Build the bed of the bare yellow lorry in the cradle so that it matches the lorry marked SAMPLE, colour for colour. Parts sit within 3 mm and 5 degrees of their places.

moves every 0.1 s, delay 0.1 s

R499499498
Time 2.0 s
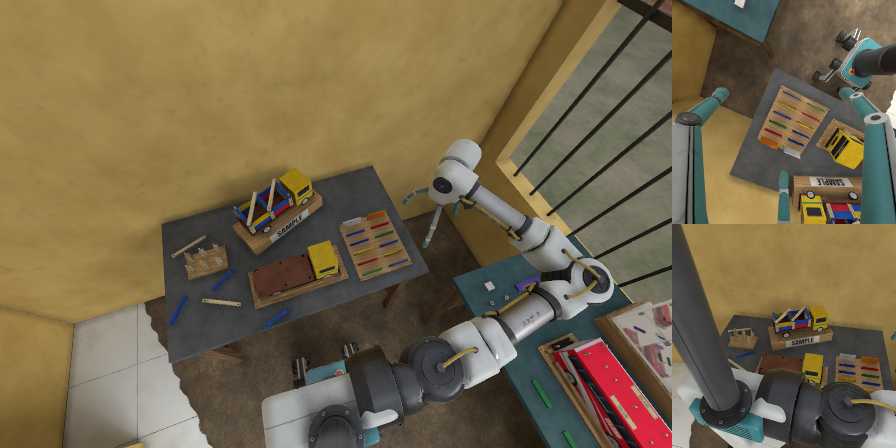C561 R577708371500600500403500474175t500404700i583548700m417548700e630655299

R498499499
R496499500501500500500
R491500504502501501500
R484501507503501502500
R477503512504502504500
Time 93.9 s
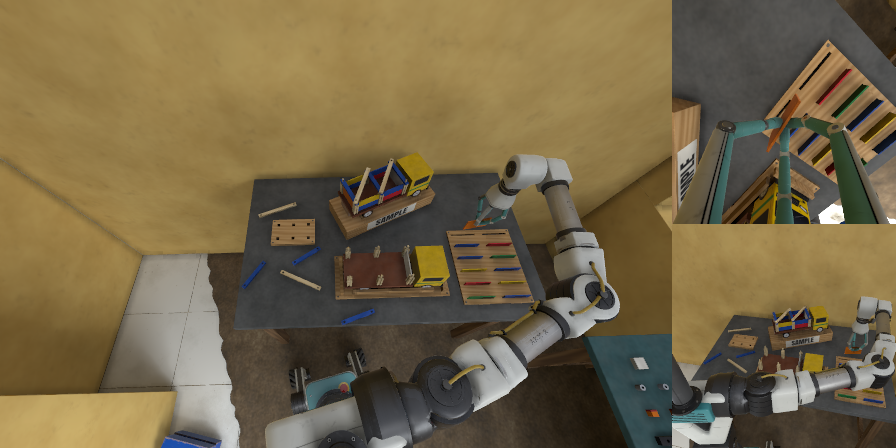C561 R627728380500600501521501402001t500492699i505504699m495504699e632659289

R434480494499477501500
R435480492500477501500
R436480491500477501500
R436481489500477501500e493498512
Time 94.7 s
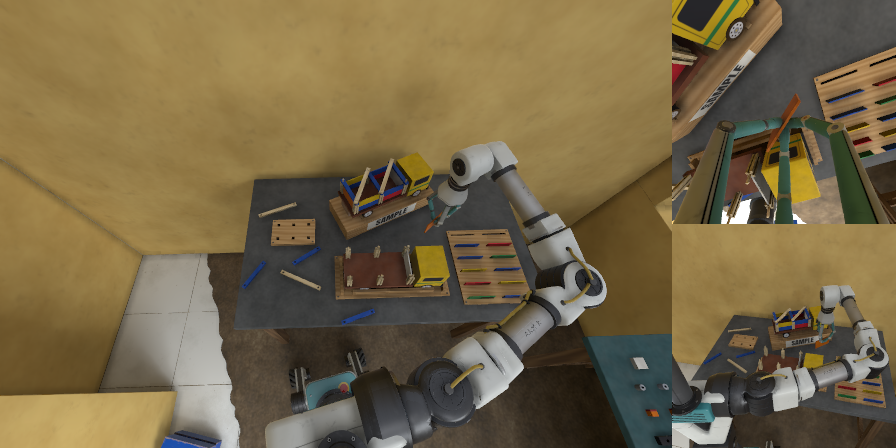C561 R584715374500600500568501427001t500492699i505503699m495503699e628658297

R439481478499477501500
R440481477500477501500i491489496m510489495
R441481475500477501500
R441480473500477501500
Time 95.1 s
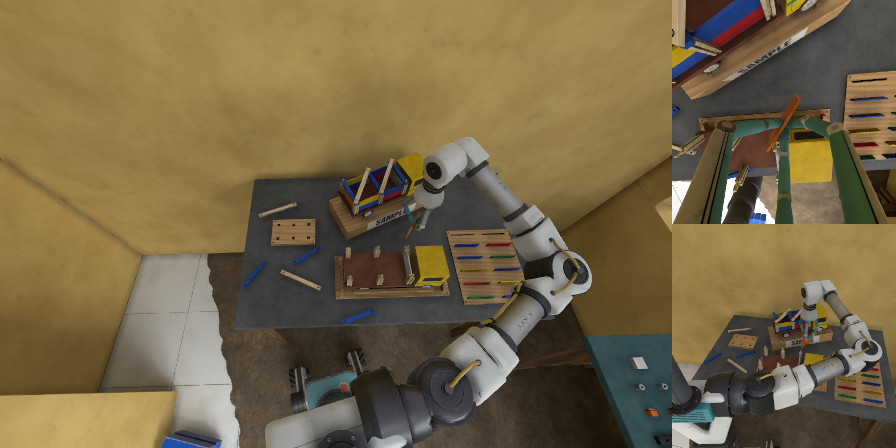C561 R563709367499600500586501449001t500491699i505503699m495503699e624658303

R442480470500477500500e483495521
R442481469500477500500
R443482467500477500500
R443483466500479501500
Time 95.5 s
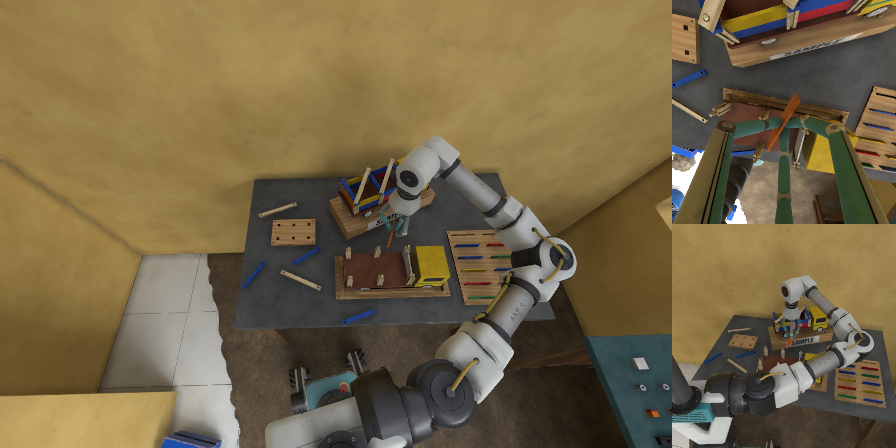C561 R544703357499600501596501474000t500491699i505503699m495503699e618656311

R443485464500481501500
R444490464500484501500e474489522
R445495464499487501500i491490495m509490495e470485522
R452504468499490500500
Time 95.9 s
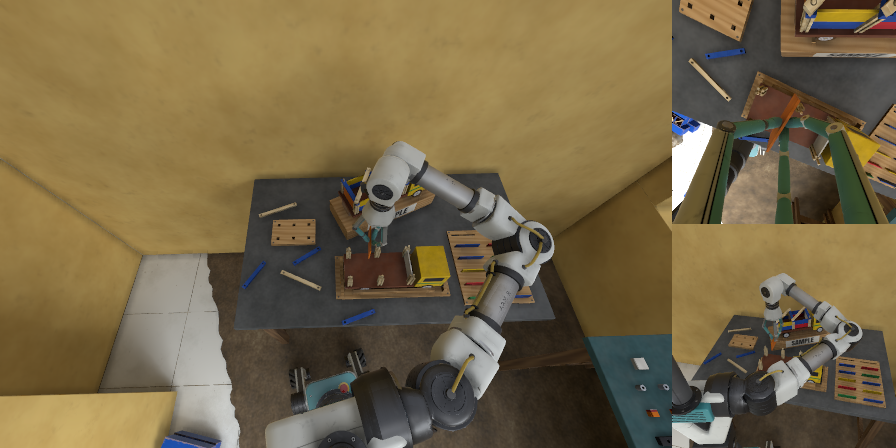C561 R525698346498600501600502496000t500491699i505503699m495503699e608654320

R462513473
R475519482500497501500
R487518490
R495512495
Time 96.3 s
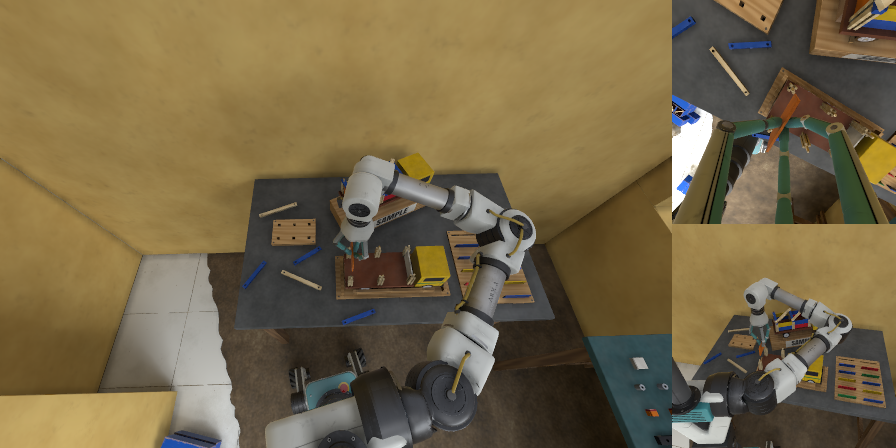C561 R513703338498600500600502503001t500491699i505503699m495503699e599652327

hold
R499502498
Ri492489495m508489495
hold
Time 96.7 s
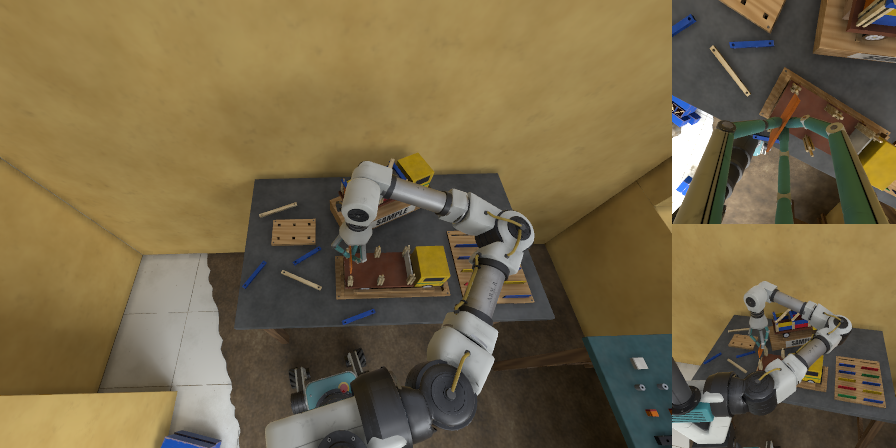C561 R512706337497600500600503503001t500491699i505503699m495503699e599653327

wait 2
R499500499500500499500
R499502499
R499503499
R499504499
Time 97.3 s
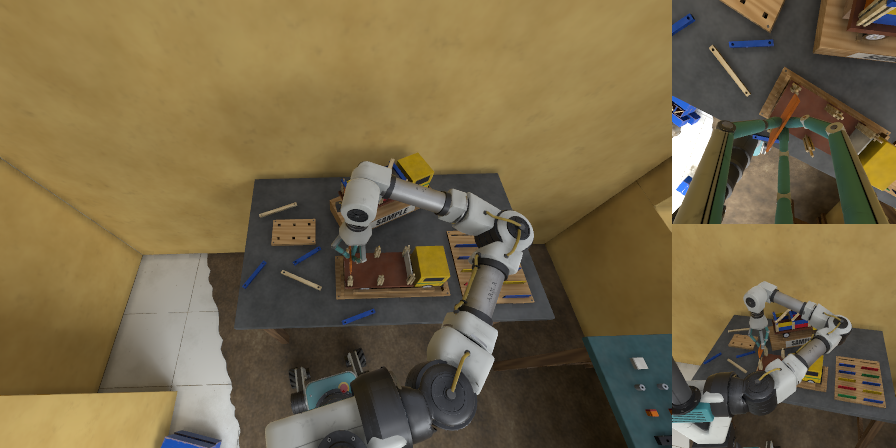C561 R512706337498600500600502503001t500491700i505503699m495503699e599654327

R500505499
R500506499
R499506499
R499505498
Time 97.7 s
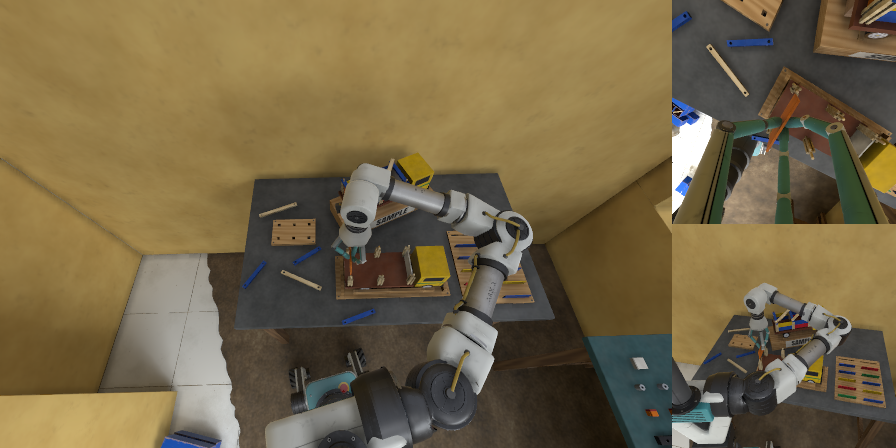C561 R512708338498600500600502503001t500491700i505503699m495503699e599655327

R499505498
R499505498
R499506499
R499506499i493489495m507490495
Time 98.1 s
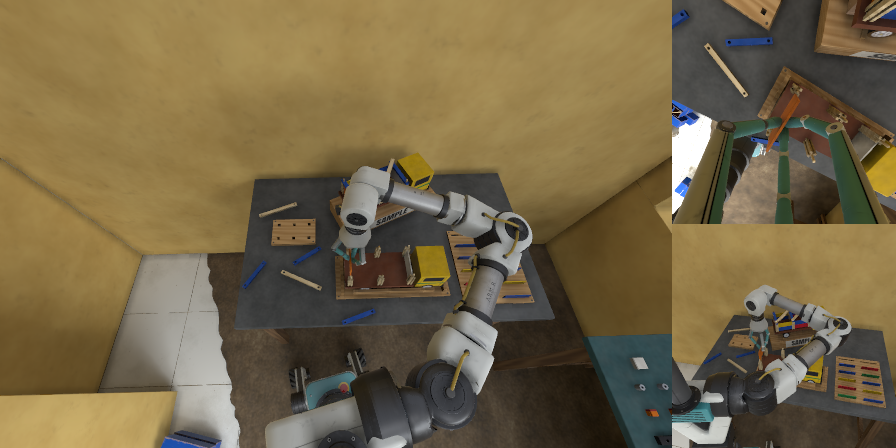C561 R512710337498600500600502503001t500491700i505503699m495503699e599656327

R499505499
R500505498
R500505498
R499506499
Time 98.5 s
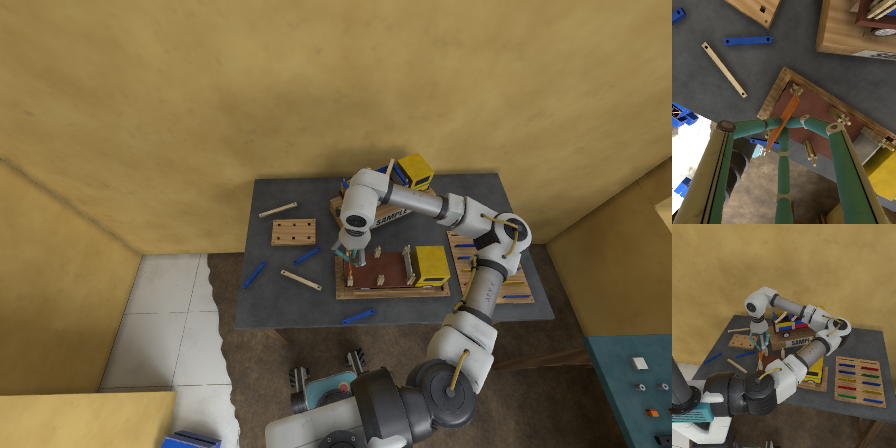C561 R512713337498600500600502503001t500491700i505502699m495502699e599657327

R499505499
R499505499
hold
hold
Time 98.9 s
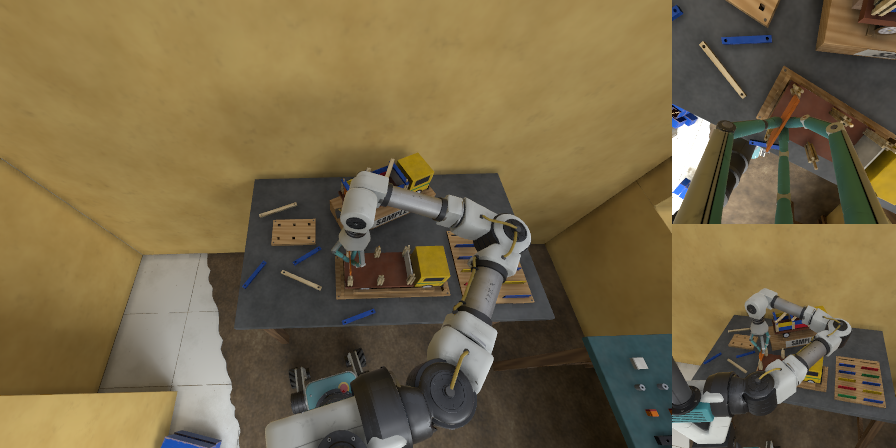C561 R512715338498600500600502503001t500491700i505502699m495502699e600658327

hold
hold
R500505499
R500512499500500501500
R500521498
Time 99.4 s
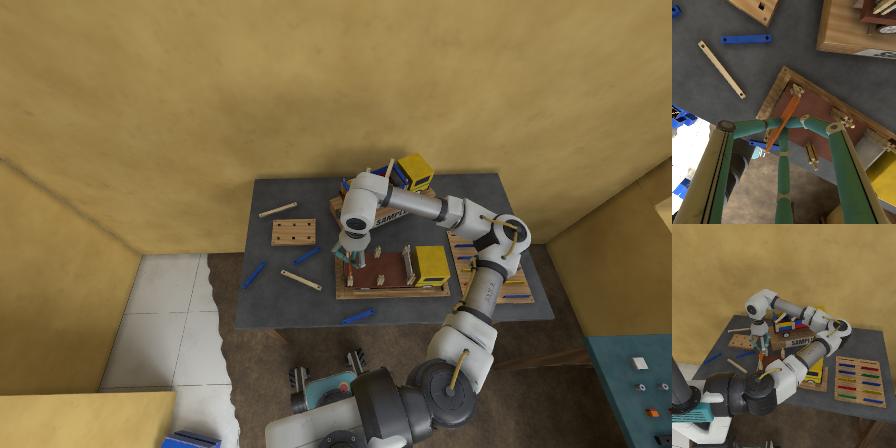C561 R512716338498600500600502503001t500491700i505502699m495502699e600658327

R500525499t500510496i495492497m505492497
R499523498t500504499i498497499m502497499
R499518499t500499500i501500500m499500500
R499510499t500499500i501501500m499501500
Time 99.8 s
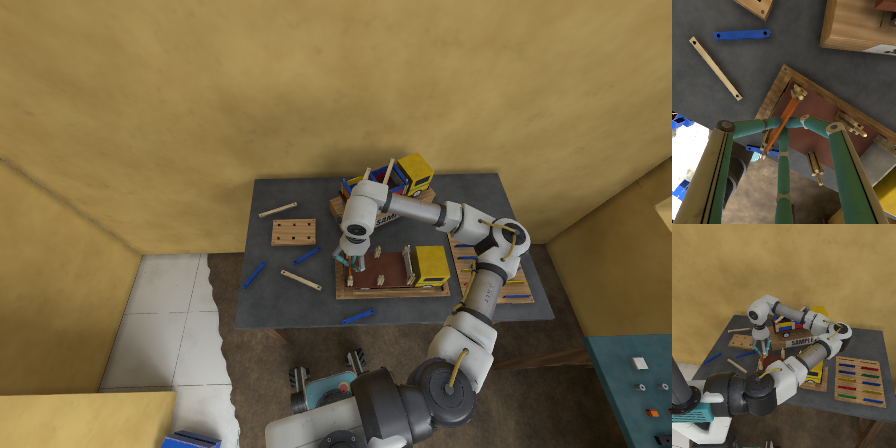C561 R513724337497600500600503503002t500490700i505503699m495503699e601662326

Rt500499500i502501500m498501500
R499500499t500498500i502501500m498501500
Rt500495500i507503500m494503500
Ri506503500m494503500
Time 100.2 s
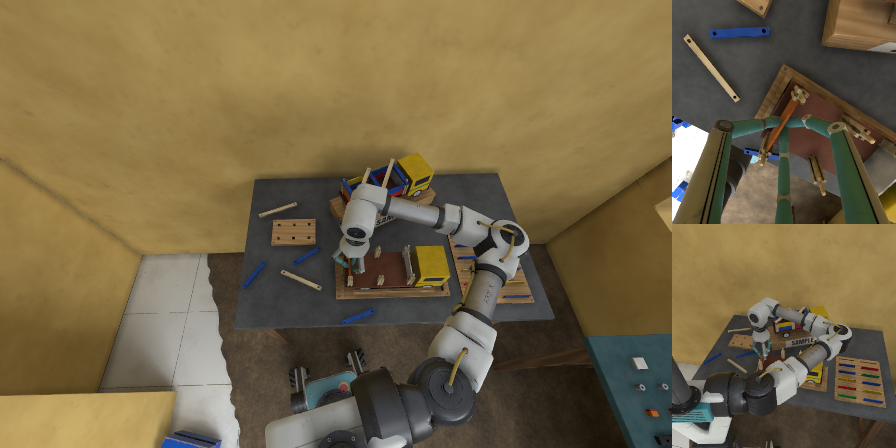C561 R512727337497600500600503503006t500488700i507504699m493504699e601663325

Rt500498499
hold
Rt500501500i501501500m499501500
R499495499
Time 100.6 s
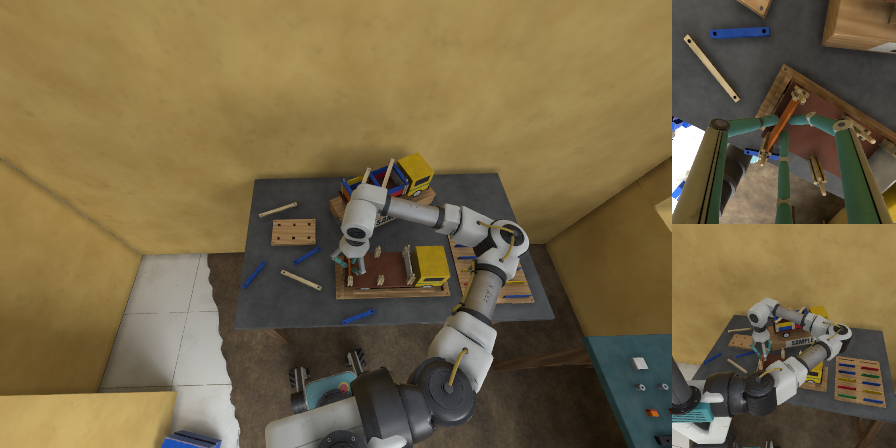C561 R512727337497600500600503503018t500484699i513507699m487507699e601663325

R499489499
R501478499
R505464498500501500500
R516457497500504500500t500498500i502501500m498501500e515482490
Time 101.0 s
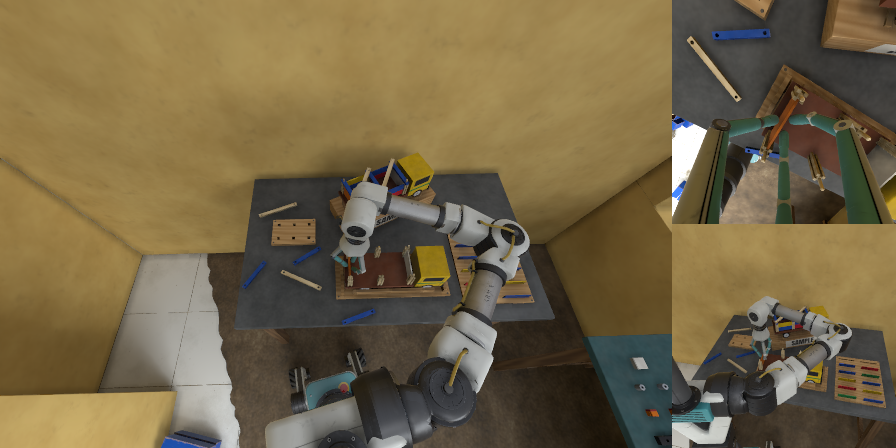C561 R512724338497600500600503503018t500485700i513508699m487508699e601662325

R532457496500507500500e528481479
R547467495500512499500t500498500
R557478494499517499500
R559488494499521499500
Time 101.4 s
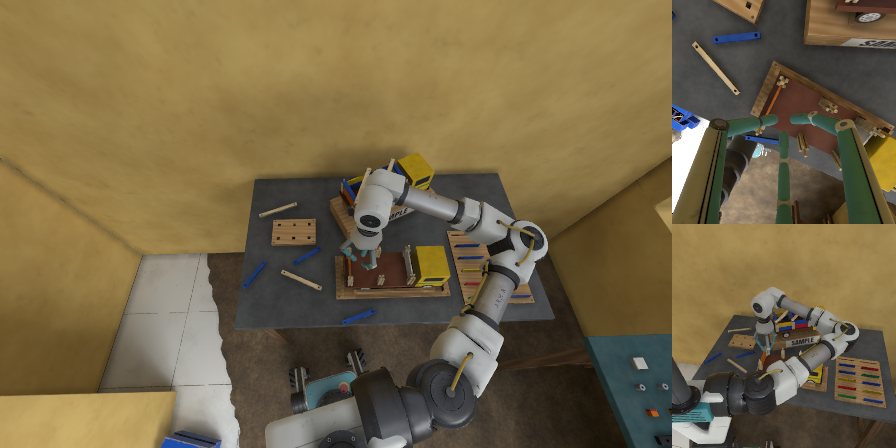C561 R522710337497600500600503496022t500483700i515509699m485509699e609656320

R558495494499523499500
R556500494499523499500
R555502494500523499500
R555504494500523499500
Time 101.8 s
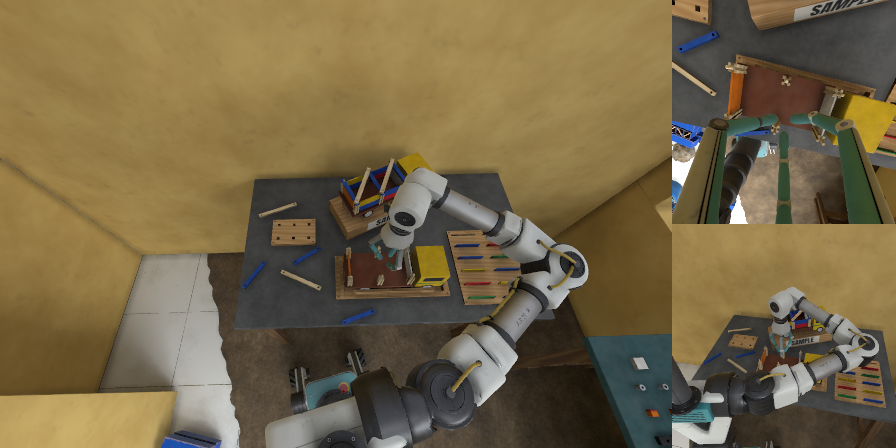C561 R542708335497600500596502470023t500482700i515509699m485509699e623655304

R554505495500523499500
R554506495499523499500
R554506495499523499500
R555506494499524499500
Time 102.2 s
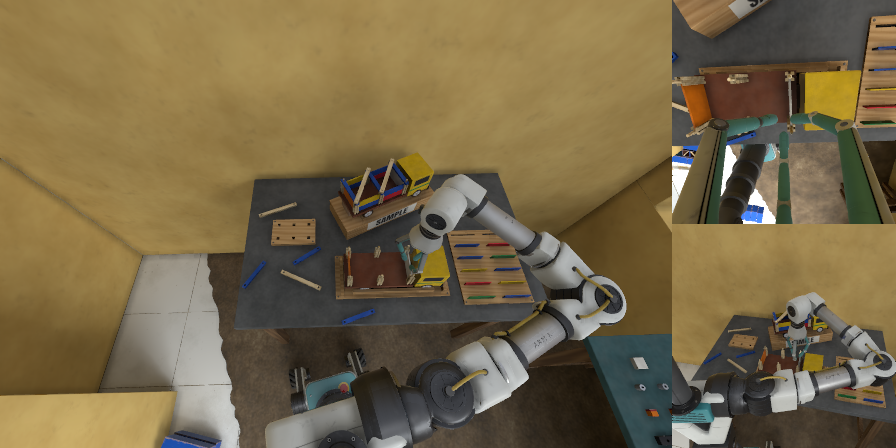C561 R560710334498600500584502446023t500482700i515509699m485509699e634656287

R555506494500524499500
R555506494500523499500
R554506495500523499500e511499453
R554507495500523499500e508500456
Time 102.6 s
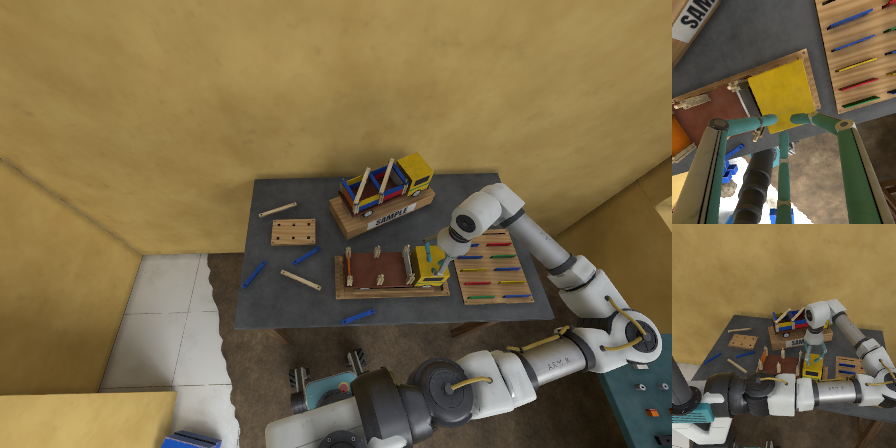C561 R579712333498600500566501425023t500482700i515509699m485509699e640655269

R554509495500523499500e506502459
R554512494500523499500
R553515494500524499500
R552519495500524499500
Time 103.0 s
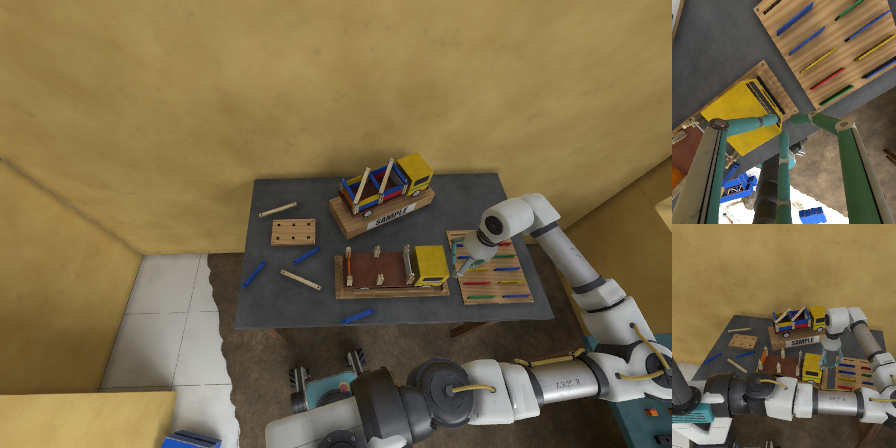C561 R598716332499600500543500410023t500482700i515509699m485509699e642655255

R551524495500523498500
R548532495500521499500
R543541495500518499500e500500481
R534545496501514499500e500501488
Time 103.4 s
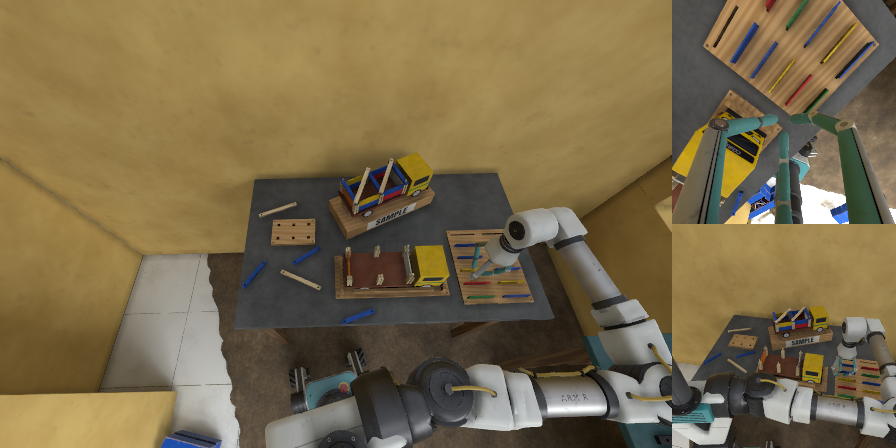C561 R616724330499600499517499401023t500482700i515509699m485509699e643654245

R522544497501509499500e500503494
R511536498
R504526498
R501515499
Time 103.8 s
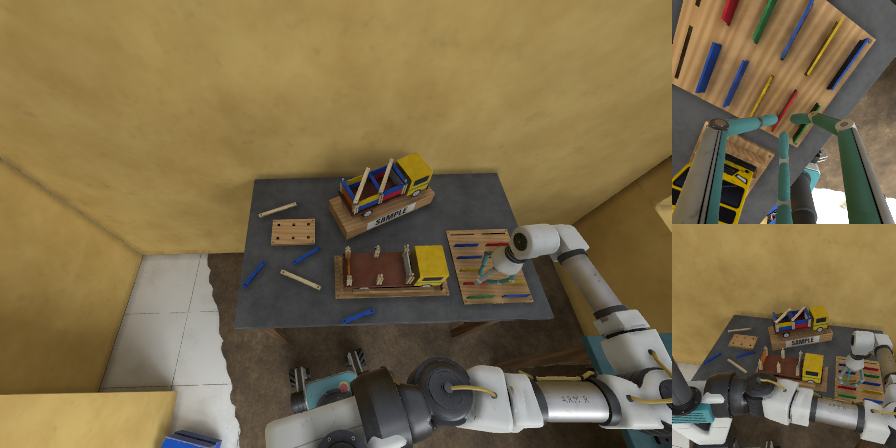C561 R625739330500600500503500400023t500482700i515509699m485509699e642654243

hold
hold
hold
hold
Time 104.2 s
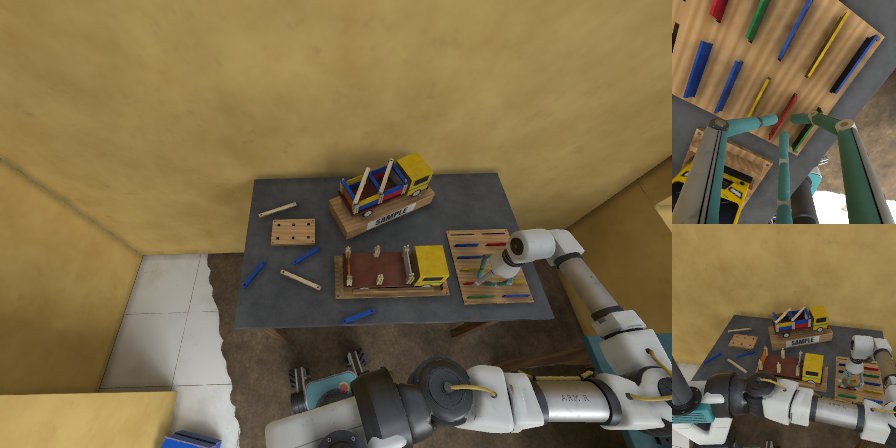C561 R626744329500600500503500400023t500482700i515509699m485509699e642654243

R499502499
R499506499
R499512499
R499516499500501500500t500503500i498499500m502499500
R499515499t500506500i496498500m504498500
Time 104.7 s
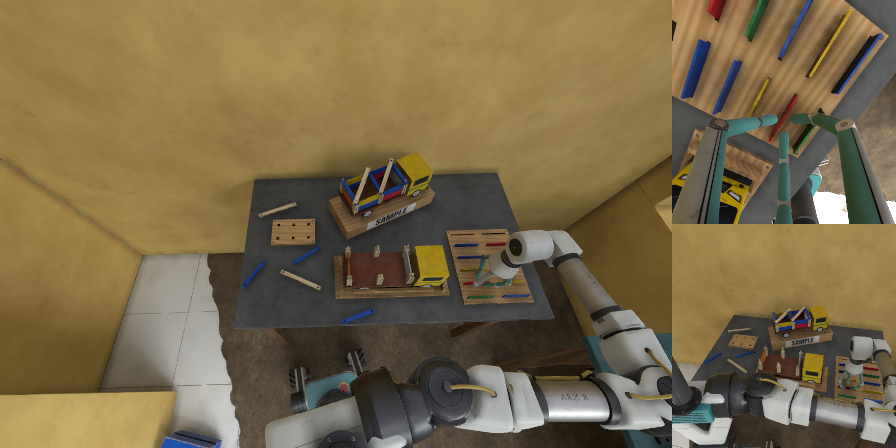C561 R626746330500600500503500400023t500482700i515509699m485509699e642654243

R499510499i496498500
R499505499t500506500i496498500m504498500
Rt500506500i496498500m504498500
Rt500506500i496497500m504498500
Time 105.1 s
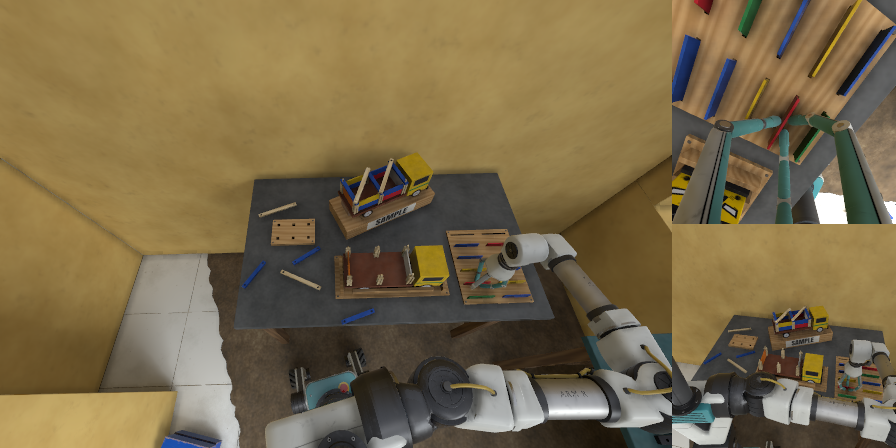C561 R626750329500600500502500400012t500489700i511506699m489507699e642654244

Rt500501500i496497500m504497500
Ri500499500m504497500
Rm504496500
Rm505496499
